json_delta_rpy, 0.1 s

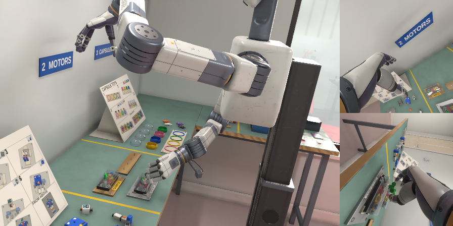R 359 98 68, 84 1 -54, 1 100 3, 30, tips 15 15 125, 15 78 126, 6 43 74, -9 40 65, -22 40 59. L 568 126 514, 0 0 -100, -100 0 0, 96, tips 15 12 123, 21 -106 124, 4 -106 125, -13 -107 122, -28 -104 102. Camera 133 1205 688, 14 -94 -30, -97 -19 13

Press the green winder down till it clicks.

{"right": {"position": {"x": 0.9, "y": -7.0, "z": 1.8}, "grip": 0.31}}
